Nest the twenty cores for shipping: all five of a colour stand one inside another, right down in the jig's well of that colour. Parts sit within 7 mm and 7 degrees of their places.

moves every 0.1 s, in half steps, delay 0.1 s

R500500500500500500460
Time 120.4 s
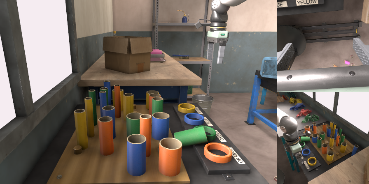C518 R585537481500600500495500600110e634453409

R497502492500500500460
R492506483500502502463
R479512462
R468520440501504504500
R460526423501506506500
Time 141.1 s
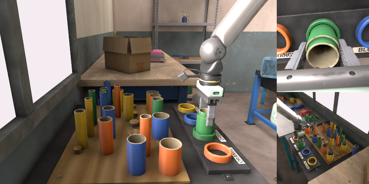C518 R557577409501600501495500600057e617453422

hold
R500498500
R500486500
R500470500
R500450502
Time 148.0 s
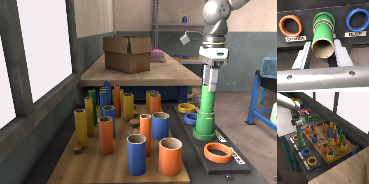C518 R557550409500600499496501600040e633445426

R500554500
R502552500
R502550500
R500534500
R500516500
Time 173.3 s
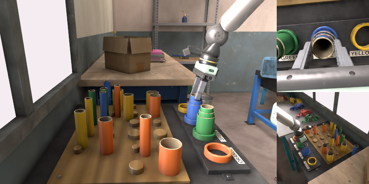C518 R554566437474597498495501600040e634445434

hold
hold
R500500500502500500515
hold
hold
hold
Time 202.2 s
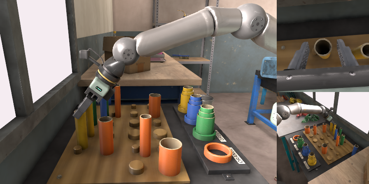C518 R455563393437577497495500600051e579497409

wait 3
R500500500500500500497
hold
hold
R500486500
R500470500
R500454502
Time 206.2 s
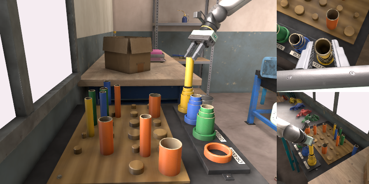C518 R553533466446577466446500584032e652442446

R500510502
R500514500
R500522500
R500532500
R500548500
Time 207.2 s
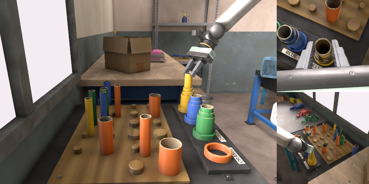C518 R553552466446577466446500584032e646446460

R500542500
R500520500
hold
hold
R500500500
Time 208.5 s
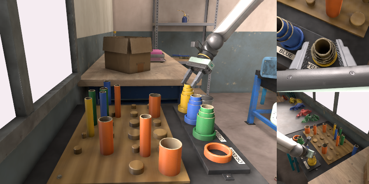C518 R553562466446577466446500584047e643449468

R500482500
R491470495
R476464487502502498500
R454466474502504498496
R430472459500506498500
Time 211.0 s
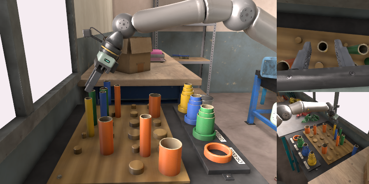C518 R458550411447584488478500597043e579491424

hold
R498498502
hold
hold
R500510500
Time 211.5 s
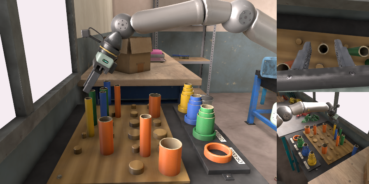C518 R457550411447584488478500597043e578493423

R500524500
R500536500
R500538500
R502532500
R502520500
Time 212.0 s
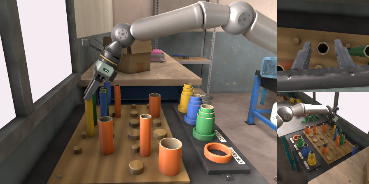C518 R457558411447584488478500597043e578494423

R500508500
hold
hold
R500498500500500500479
hold
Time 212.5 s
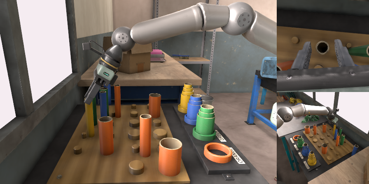C518 R457559411447584488478500597043e578495423

R500500500
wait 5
R500502500
hold
hold
R500488498
R500472498
R500454500
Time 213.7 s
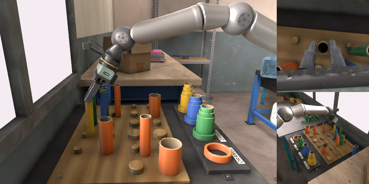C518 R457559411447584488478500597023e578495423

R504448503
R531452518
R559458535500498500500
R579462546500496500500
R585468548500494500500
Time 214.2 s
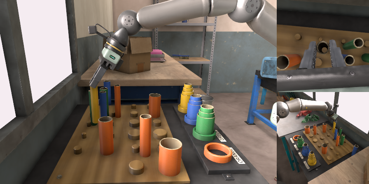C518 R464546415447584488477500597023e585482426

R587470551
R589472551500496498500
R587474551500494498500
R587474551500494498500
R589474551500496498500
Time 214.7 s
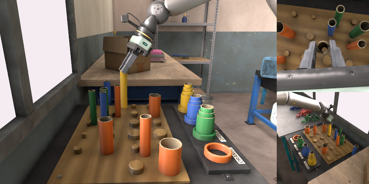C518 R488538429447584485473500596023e605460435

R589474551500496498500
R587474551500494500500
R587474551
R588474553500496498500
R587476551502494498500
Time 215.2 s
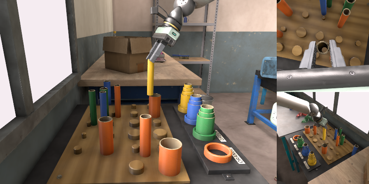C518 R513530443447583483469500595023e627448441

R588478553502494498500
R589478551500496498500
R590480553500496500500
R588484553500494500500
R579492546
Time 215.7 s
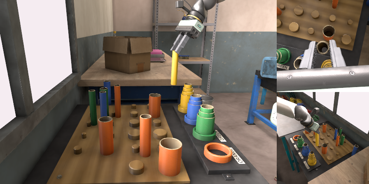C518 R538524457449584481464499593023e647442440

R565500538500496498500
R540508525
R516516512
hold
R502502500
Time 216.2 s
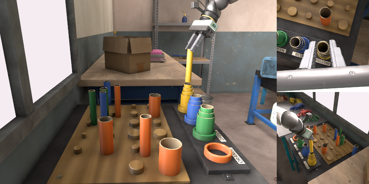C518 R553525466450584479461499592023e655441437

R500500500
hold
hold
hold
R502504500
R502506500
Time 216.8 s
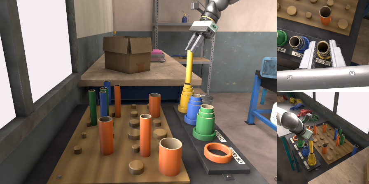C518 R553525466450584480461499592023e655441437

R500510500
R500514500
R500522500
R500534500
R500552500
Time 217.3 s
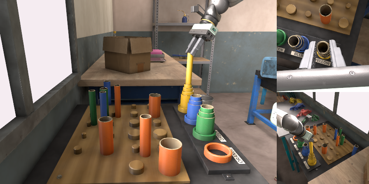C518 R553529466450584480461499592023e654441438

R500568500
R500576500
R500576500
R500576500
R500572502
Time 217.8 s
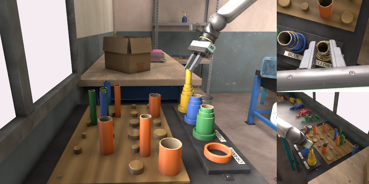C518 R553547466450584479461500592023e645442444

R502548502
R502520500
hold
R500502500
hold
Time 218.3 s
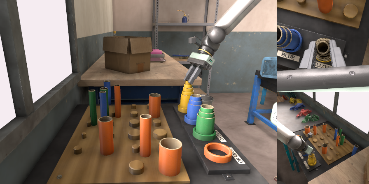C518 R553558466450584479461499592023e639445448

hold
R498502500500500500515
hold
hold
R500498500
R500496500
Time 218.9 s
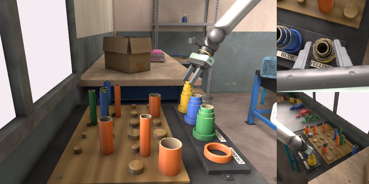C518 R553558466450584479461499592038e639445448

R500486500
R500476498
R496472484502502498500
R489472465501504494538
R480482438503506490500
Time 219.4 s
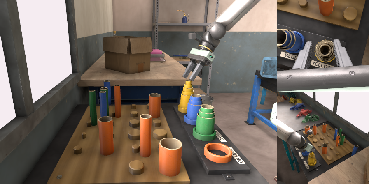C518 R552553463450585481462499593038e641444446

R473494419502508488500
R470502407502508486500
R470508405504510483500
R469512403504510483500
R469512403502510486500
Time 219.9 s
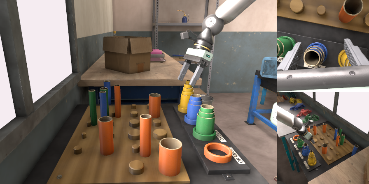C518 R544553440461591487470501595076e639443438

R470512405502510484500
R470514405504510483500
R470514405504510485500
R470516405502512486500
R470516405502512484500e448530444
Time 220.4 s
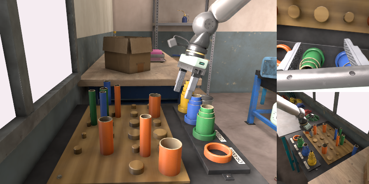C518 R537556416473596492478502597076e626448428

R470518405502510484500
R469518403502508486500
R470518405504508485500
R470520405504510485500
R470524407502510486500
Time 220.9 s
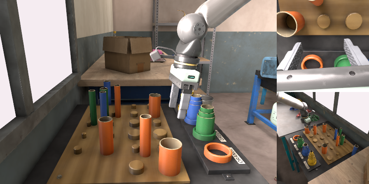C518 R528561389488599497487501599076e611458412

R473526417502508486500
R479526428502506488500
R485524449501504494500
R490520473500504498500
R497510490
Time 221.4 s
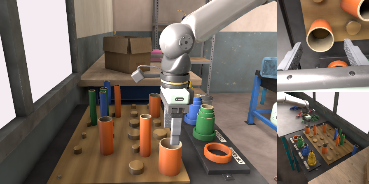C518 R521568367500600501495499600076e599473400

hold
hold
hold
R500510500
R500522500
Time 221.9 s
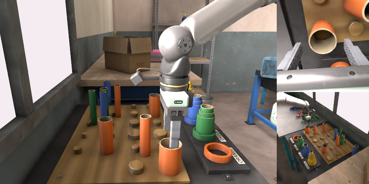C518 R521569367499600500496500600076e598475399

R502534500
R502538500
R500532500
R500520500
R500508500
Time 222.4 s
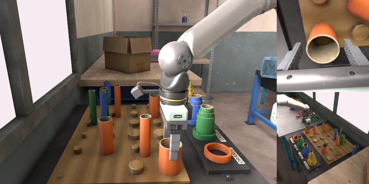C518 R521577367500600500496500600076e596478398

hold
R500502500
R500500500500500498479
R500500500
hold
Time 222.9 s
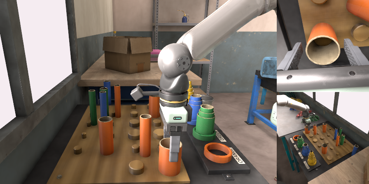C518 R521578367500600500496500600062e596478398

R502500500500500500497
hold
R500500500
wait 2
R500486500
R500470500
R500454500
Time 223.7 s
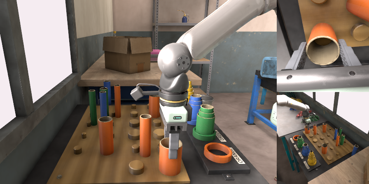C518 R521577367500600500496500600057e596478398

R504448501
R528458511
R555472521
R578484528
R591492535
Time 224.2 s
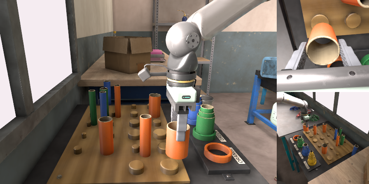C518 R528566369500600500496500600057e603469401

R597498536
R593502534
R582508530
R566514524
R538518515
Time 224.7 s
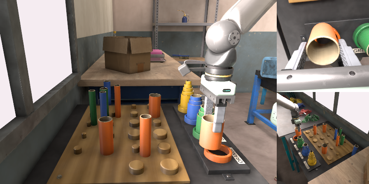C518 R553566378500600500496500600057e620454408

R515518506
hold
hold
R500500500
hold
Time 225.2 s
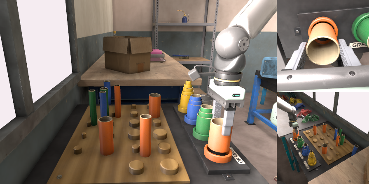C518 R558569380500600500496500600057e622453409

hold
R500502500
R500508500
R500512500
R500514500
R500522500
R500528500
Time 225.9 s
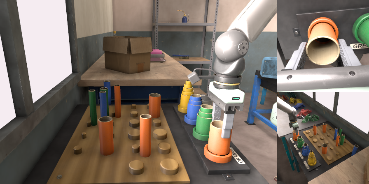C518 R558572380500600500496500600057e620454408

R500522500
R500512500
R502506500
hold
hold
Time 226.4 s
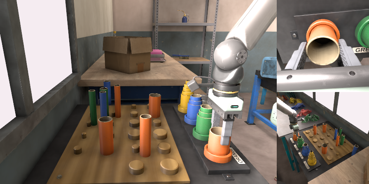C518 R558577380500600500496500600057e618456407

R500502500500500498515
hold
hold
hold
R500492500
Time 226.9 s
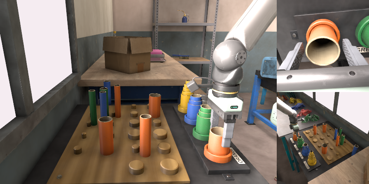C518 R558577380501600500496500600072e617456407

R500480500
R499458504
R493434509
R483428528500500502496
R469436556
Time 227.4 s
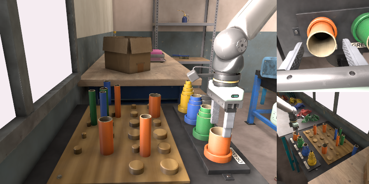C518 R558568381501600500496500600072e622453410

R458452578
R451470589
R447486592
R448496593
R448502595
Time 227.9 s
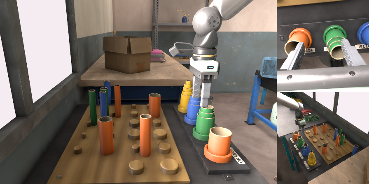C518 R546556402500600500496500600068e622451418

R448506595
R448508593
R448510593
R450510593
R448512593
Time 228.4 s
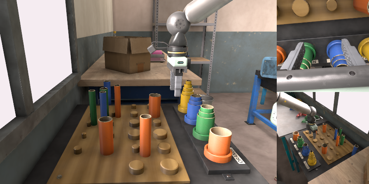C518 R532558429501600500495500600068e611456426

R449512591e455534528
R454516585
R464516565
R477514541
R488510520
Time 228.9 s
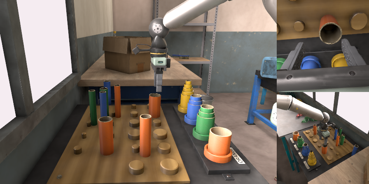C518 R519561452501600500496500600068e599465435

hold
hold
R500500500
hold
R500506500
R500518500
